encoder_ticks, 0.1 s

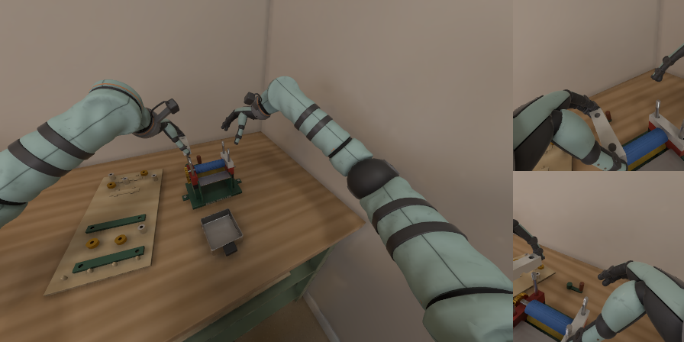R joints 85 40 -36 65 102 -79 54, 680 -76 216, -11 53 -84, 97 24 3, 81, tips 13 -11 103, 20 90 104, 6 89 106. L joints 85 43 -43 88 82 -91 106, 648 64 212, 11 -49 -87, -97 -23 0, 71, tips 12 3 105, 19 -80 105, 6 -81 105. Torso joints 203. Base. Camera 176 -23 475, 75 -22 -63, -24 -97 4
3013,2501,1637,2789,3209,1148,2665,81,13,-11,103,20,90,104,6,89,106,3011,2543,1554,3052,2982,1016,3256,71,12,3,105,19,-80,105,6,-81,105,203,0,0,2048

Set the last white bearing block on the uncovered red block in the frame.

3013,2501,1637,2789,3209,1148,2665,81,13,-11,103,20,90,104,6,89,106,3002,2544,1552,3068,2959,1019,3285,55,13,-16,106,19,-70,106,5,-71,104,204,0,0,2048
